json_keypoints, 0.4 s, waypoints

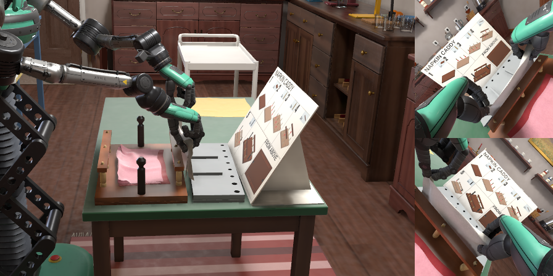R 511 -323 883, 18 -1 -98, 95 26 17, 0, tips 13 35 125, 20 48 121, 4 49 121, -10 38 59, -21 37 55. L 502 -135 918, 0 -2 -100, -94 35 0, 0, tips 12 -36 125, 21 -47 121, 4 -49 120, -10 -38 58, -21 -37 55. Base. Camera 374 -1683 1406, 13 93 -34, 99 -13 3
{"right": {"points": [489.8, -321.9, 1000.5, 502.0, -325.9, 880.8, 521.0, -320.6, 884.2], "thumb": [13.1, 34.8, 125.1], "index": [20.2, 48.0, 120.8], "middle": [4.2, 49.1, 120.6], "ring": [-9.8, 37.8, 58.8], "little": [-21.2, 37.4, 54.7]}, "left": {"points": [502.9, -132.1, 1037.9, 493.1, -131.4, 917.9, 511.8, -138.4, 918.0], "thumb": [11.5, -35.9, 124.6], "index": [20.5, -47.1, 120.7], "middle": [4.2, -49.2, 120.2], "ring": [-10.2, -38.1, 58.2], "little": [-21.3, -37.3, 54.7]}, "base": [0.0, 0.0, 0.000]}

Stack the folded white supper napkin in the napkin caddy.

{"right": {"points": [476.3, -323.2, 998.7, 487.8, -326.0, 878.8, 506.9, -321.0, 882.2], "thumb": [13.6, 38.1, 124.3], "index": [20.5, 46.0, 119.6], "middle": [4.3, 48.5, 120.0], "ring": [-9.9, 37.9, 58.9], "little": [-20.6, 37.2, 55.1]}, "left": {"points": [483.5, -129.8, 1032.9, 473.3, -129.0, 912.9, 492.0, -135.9, 912.9], "thumb": [12.2, -38.3, 124.0], "index": [20.6, -45.4, 118.9], "middle": [4.3, -48.4, 119.8], "ring": [-10.3, -37.7, 58.8], "little": [-20.4, -37.1, 55.0]}, "base": [0.0, -0.2, 0.000]}
